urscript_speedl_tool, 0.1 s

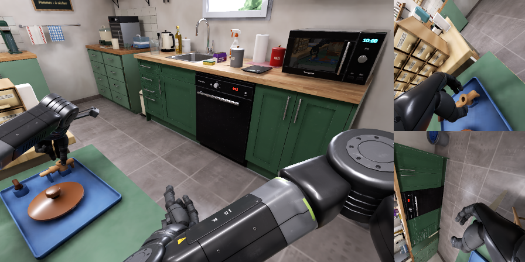R -48 345 302, -28 0 96, 48 87 14, 36, tips 15 21 124, 24 72 125, 6 72 125, -10 40 66, -21 39 59. L -462 402 516, -11 98 -15, 80 0 -60, 37, tips 15 -21 124, 23 -73 125, 6 -73 125, -10 -40 66, -21 -39 60. Base. Camera 469, 0 50 87, 100 1 0

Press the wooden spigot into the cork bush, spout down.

speedl(in_tool([0.000, 0.000, 0.000, 0.00, 0.00, 0.00]), a=5) # right
rq_move(161) # right
set_thumb([0.000, 0.000, 0.000]) # right
set_index([0.000, 0.000, 0.000]) # right
set_middle([0.000, 0.000, 0.000]) # right
set_ring([0.000, 0.000, 0.000]) # right
set_little([0.000, 0.000, 0.000]) # right
speedl(in_tool([0.009, -0.001, 0.055, 0.00, 0.00, 0.00]), a=5) # left
rq_move(157) # left
set_thumb([0.000, 0.000, 0.000]) # left
set_index([0.000, 0.000, 0.000]) # left
set_middle([0.000, 0.000, 0.000]) # left
set_ring([0.000, 0.000, 0.000]) # left
set_little([0.000, 0.000, 0.000]) # left
set_base([0.000, 0.000, 0.00])
